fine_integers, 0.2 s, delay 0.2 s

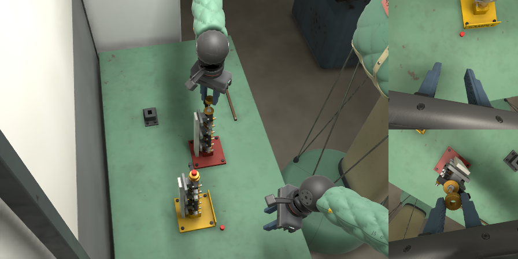R 656 -10 1061, 0 -1 -100, 76 -64 0, 27. L 565 350 939, 39 -15 -91, -34 -94 0, 40. Base. Camera 856 729 1981, -12 -56 -82, -98 20 0
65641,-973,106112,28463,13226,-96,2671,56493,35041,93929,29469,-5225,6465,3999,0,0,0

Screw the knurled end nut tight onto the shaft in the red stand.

65888,-233,105981,27977,14363,-36,44,56446,34894,94026,29473,-5235,6475,3999,2,2,3
